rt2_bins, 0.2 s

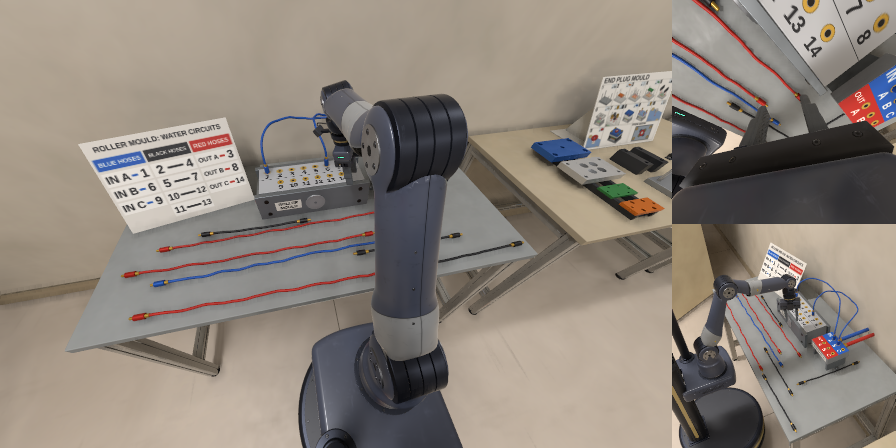R 555 -20 985, -2 -20 -98, 90 -43 7, 46. Base. Head -11 50. Camera 16 138 1425, 62 -13 -77, -20 -98 0

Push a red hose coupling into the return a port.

0 123 121 117 109 136 150 147 128 128 128 128 128
